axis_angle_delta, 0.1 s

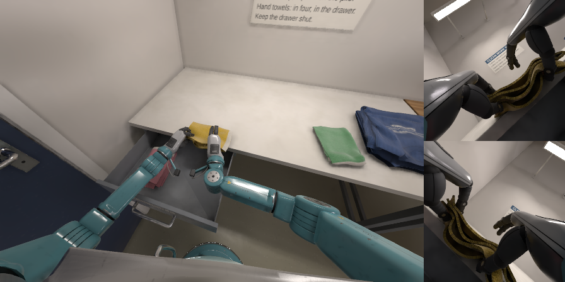R 569 36 861, 79 2 -61, 61 1 79, 80, tips 15 0 125, 22 100 125, 4 90 125. L 587 146 850, 74 -37 -57, -50 26 -82, 5, tips 14 -35 124, 22 -54 127, 2 -55 127. Base. Head 5 50. Camera 148 7 1350, 64 6 -77, 9 -100 0

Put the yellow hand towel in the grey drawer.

right position: 0.0 0.0 -0.1; gripper: 7.8; thumb: 0.0 0.2 0.0; index: 0.0 -0.4 0.0; middle: 0.0 -0.2 0.0
left position: 0.0 0.0 0.0; gripper: 0.0; thumb: 0.6 -3.8 -1.9; index: -0.3 2.9 -1.5; middle: 0.3 1.6 -0.9
base: 0.0 0.0 0.0
